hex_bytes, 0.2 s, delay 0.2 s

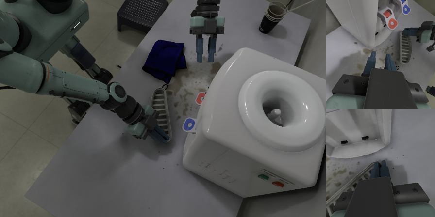R 51 749 222, 69 64 -35, -45 0 -89, 6. L 175 619 449, 6 68 -73, -100 0 -8, 26. Camera 794, 6 91 40, 100 -7 0

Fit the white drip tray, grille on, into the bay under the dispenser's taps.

7FF8188116A07FF928FFF800800800800800800B82
